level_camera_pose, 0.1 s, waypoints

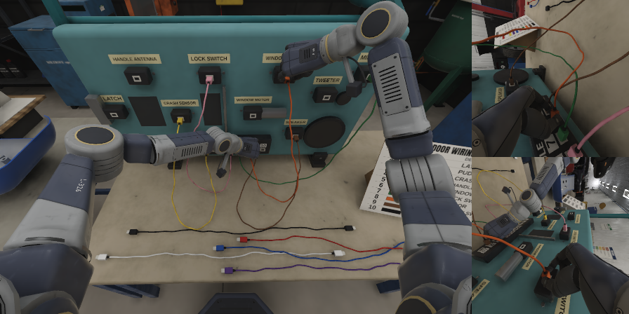R 151 260 542, -1 70 71, -100 3 -5, 3, tips 16 34 124, 16 59 125, 7 45 62, -10 43 56, -22 42 51. L 46 576 542, -3 73 68, -98 -15 11, 0, tips 26 -40 121, 15 -62 126, 7 -45 63, -10 -43 56, -22 -42 51. Base. Head 0 48. Camera 710, 0 74 67, 100 0 0
R538565385499570571400503495003t500500500i500500500m500500500r500500500l500500500 L512644385497573568402485511000t500500500i500500500m500500500r500500500l500500500 B500500500 E500500

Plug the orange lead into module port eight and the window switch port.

R538565385499570571400503495000t502530487i506470485l501499501 L510644388496572569402486510000t493479490i507533484m500500501r500501500 E501500
